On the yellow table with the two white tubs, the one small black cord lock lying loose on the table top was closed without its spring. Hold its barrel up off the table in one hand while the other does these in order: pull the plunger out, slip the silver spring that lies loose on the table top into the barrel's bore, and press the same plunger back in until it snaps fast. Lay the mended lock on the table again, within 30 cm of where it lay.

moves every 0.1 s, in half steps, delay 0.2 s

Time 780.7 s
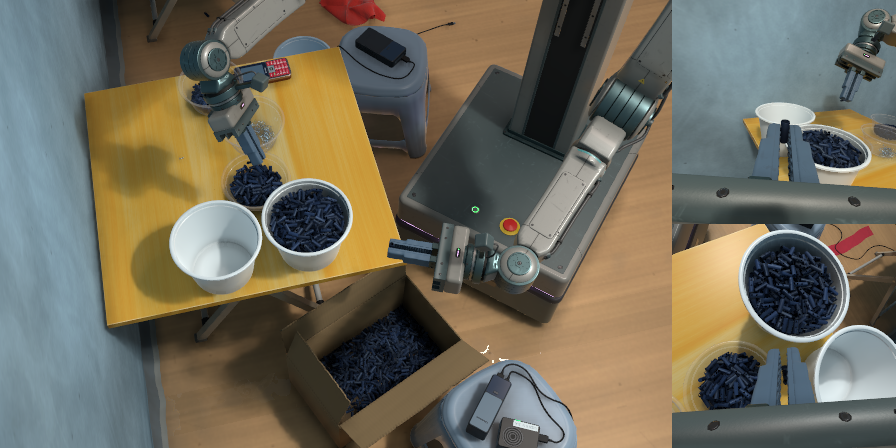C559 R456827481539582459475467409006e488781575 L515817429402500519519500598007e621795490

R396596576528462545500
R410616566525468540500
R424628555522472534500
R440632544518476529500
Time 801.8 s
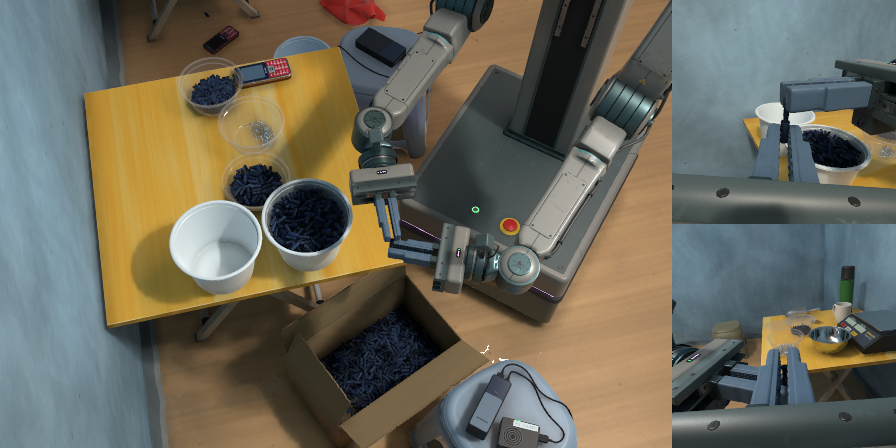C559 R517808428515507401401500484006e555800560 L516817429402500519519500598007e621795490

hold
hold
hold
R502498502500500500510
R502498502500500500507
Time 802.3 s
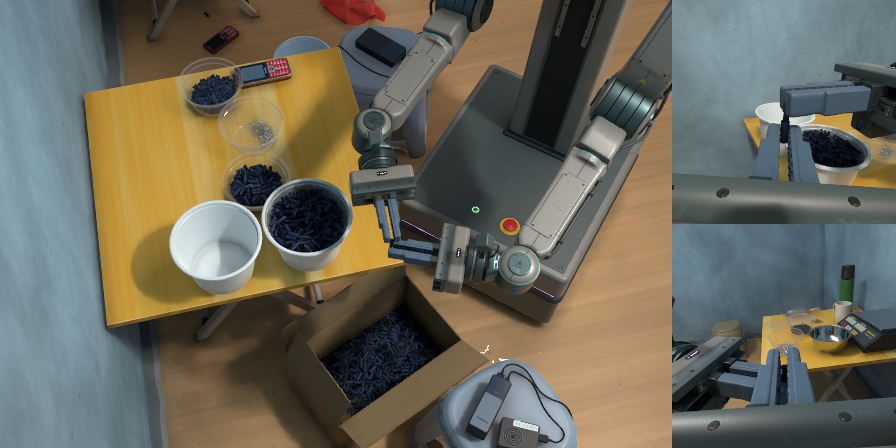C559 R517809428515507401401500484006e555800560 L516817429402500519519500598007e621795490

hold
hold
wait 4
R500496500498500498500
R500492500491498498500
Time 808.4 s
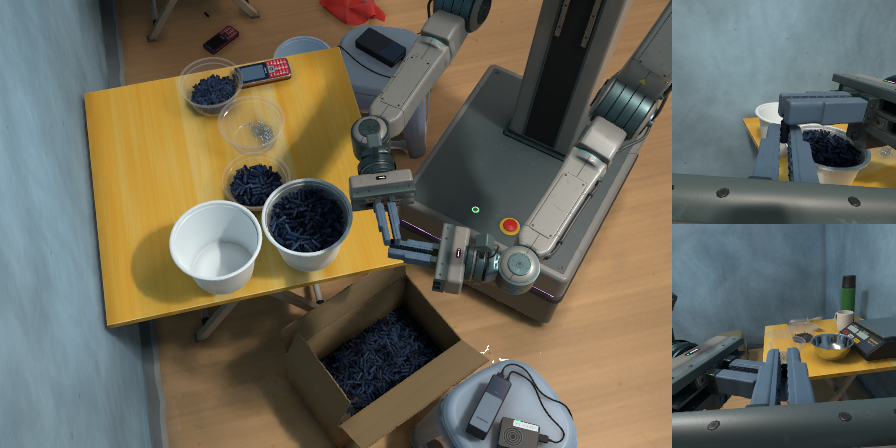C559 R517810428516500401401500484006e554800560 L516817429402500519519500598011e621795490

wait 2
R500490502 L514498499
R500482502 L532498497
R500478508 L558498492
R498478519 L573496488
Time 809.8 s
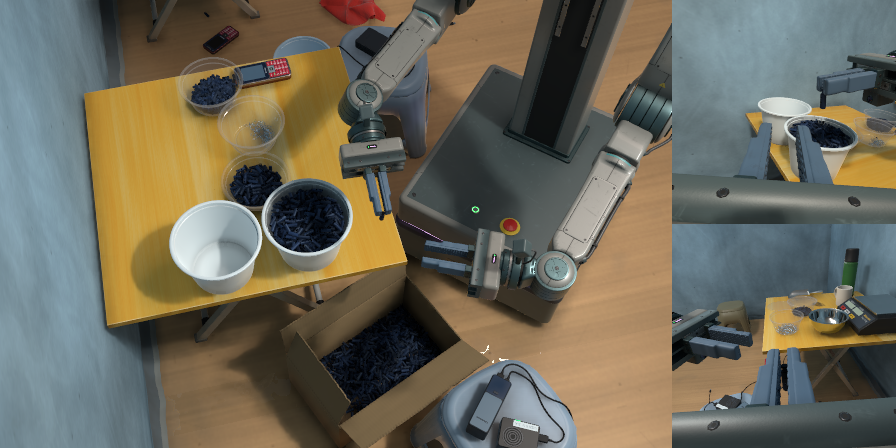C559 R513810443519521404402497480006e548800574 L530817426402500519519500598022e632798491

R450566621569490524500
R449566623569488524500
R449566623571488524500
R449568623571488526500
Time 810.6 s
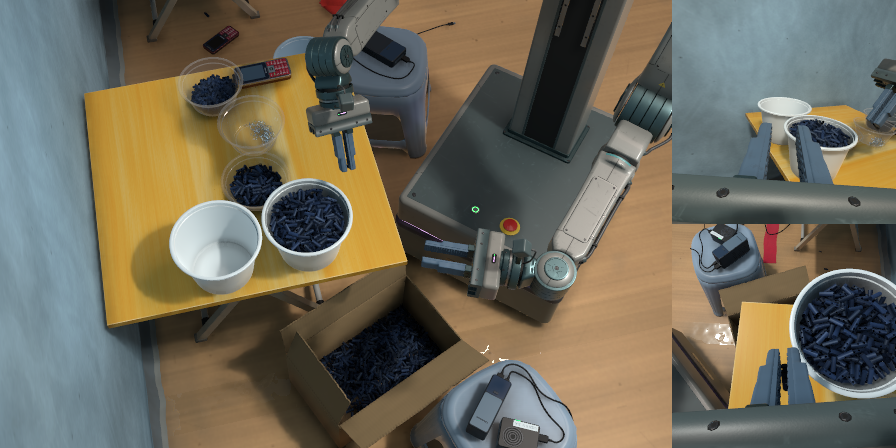C559 R497832482515585449408493462006e528796591 L530817426402500519519500598022e632798491

R461612596553490517500
R469622582546492515500
R477624564535494513500
R483616547527494511500
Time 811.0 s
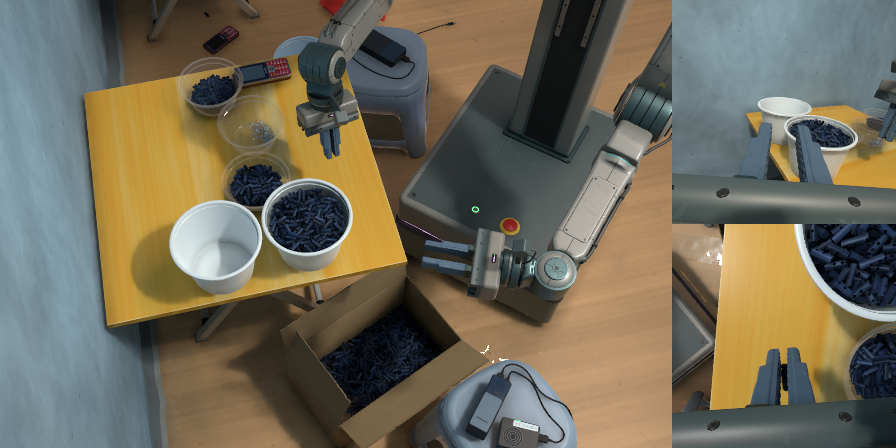C559 R489847500506598481411497455006e527795591 L530817426402500519519500598022e632798491

R490594531
R496570517509498504500
R500544508
R501524504
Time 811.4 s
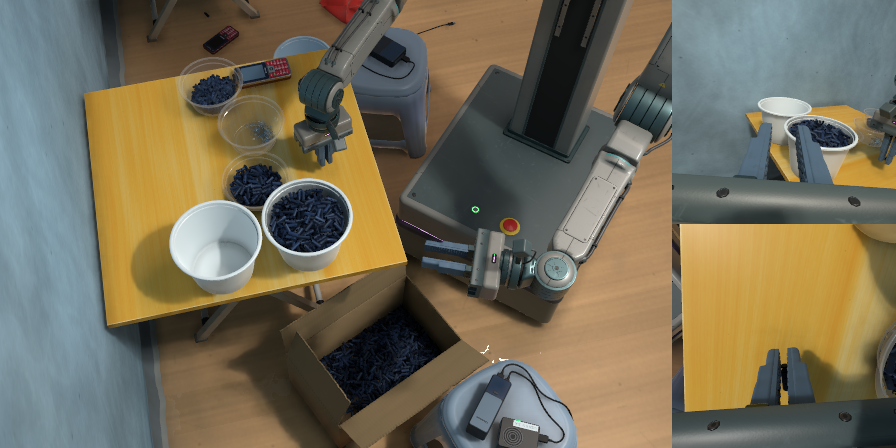C559 R485866509501600498412500452006e531797587 L530817426402500519519500598022e632798491

hold
R500502500500500500516
hold
hold
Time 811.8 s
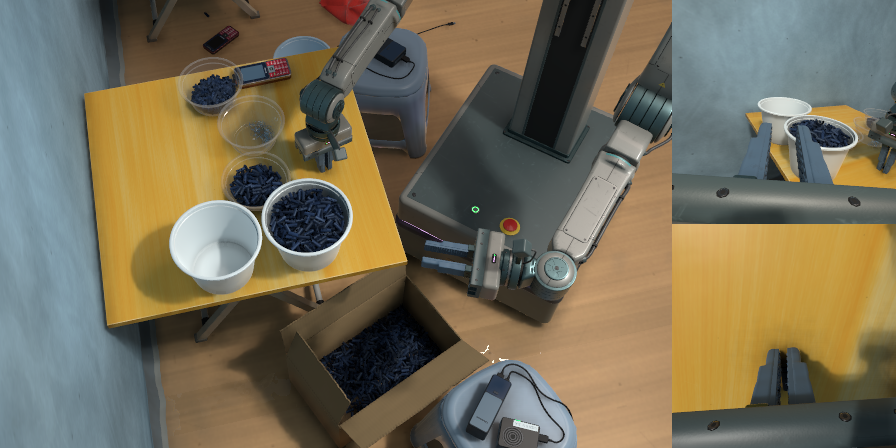C559 R485872510500600500413500452006e531797585 L530817426402500519519500598022e632798491

R502498500
hold
hold
hold
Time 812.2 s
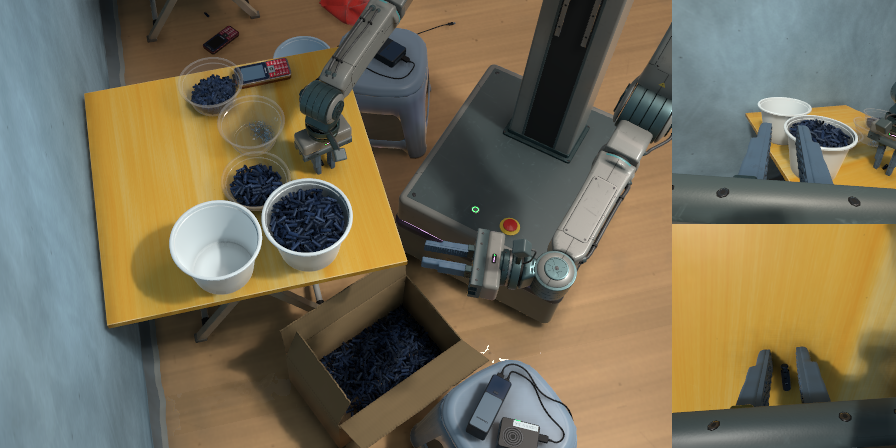C559 R485873510500600500413500452022e531797585 L530817426402500519519500598022e632798491

hold
R500490502500500500504
R500478502500500500514
R500454502
R502430500500500500518
R502408500
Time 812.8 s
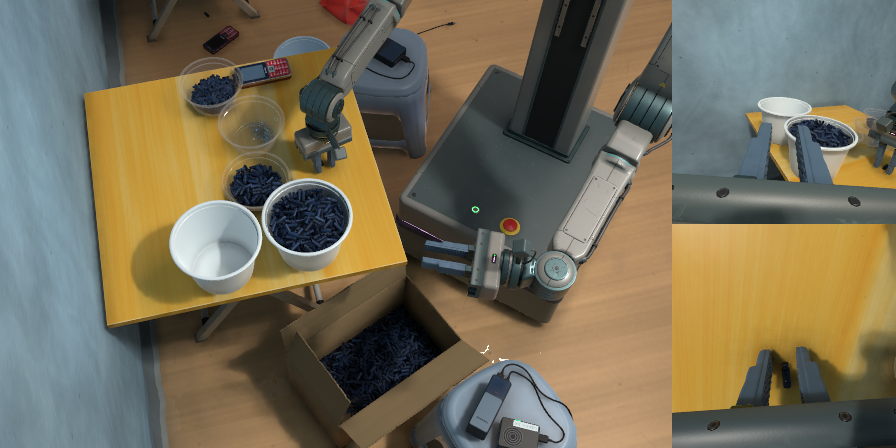C559 R485871510500600500413500452028e531797585 L530817426402500519519500598022e632798491

R500398502
R500410502
R502430502
R502458500
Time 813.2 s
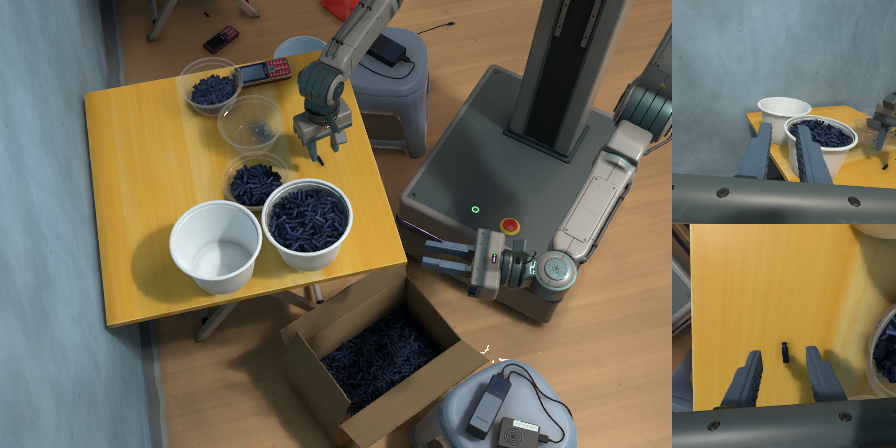C559 R485859510500600500413500452040e529796588 L530817426402500519519500598022e632798491

R500478500
R500490500
hold
hold
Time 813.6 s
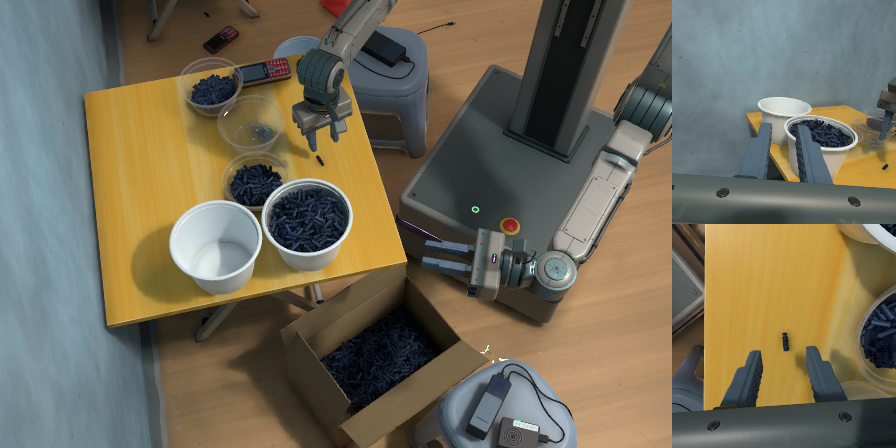C559 R485850510500600500413500451040e527796590 L530817426402500519519500598022e632798491

hold
hold
hold
hold
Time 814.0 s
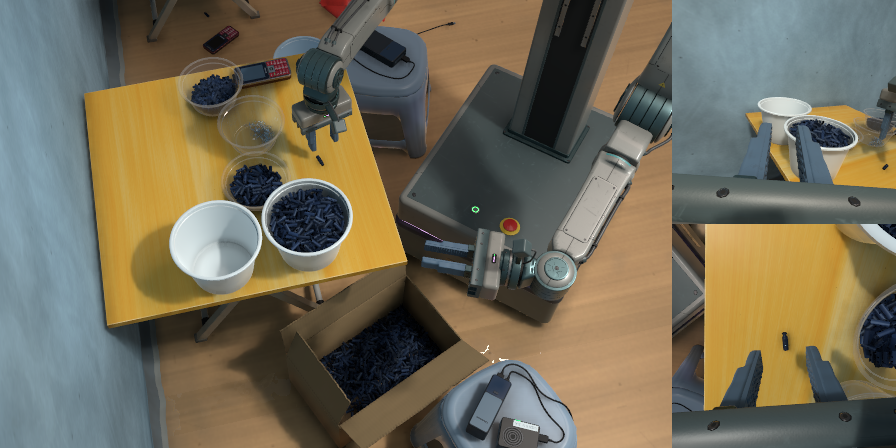C559 R485850510500600500413500452040e527796590 L530817426402500519519500598022e632798491

hold
hold
hold
hold
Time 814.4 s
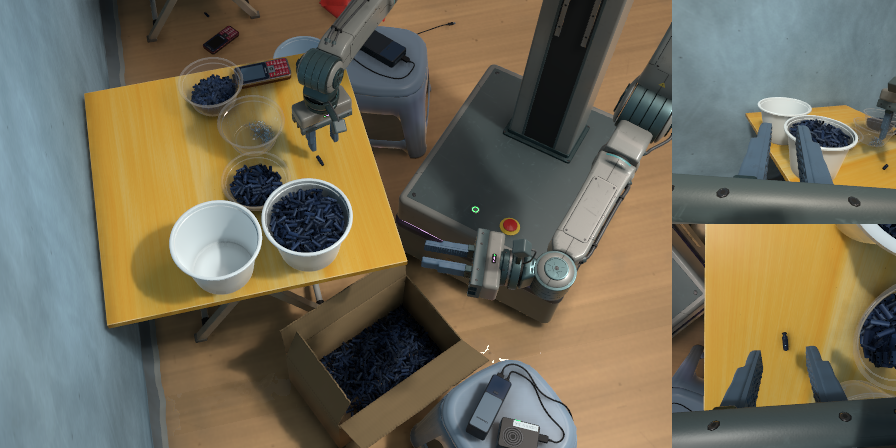C559 R485850510500600500413500452040e527796590 L530817426402500519519500598022e632798491

done
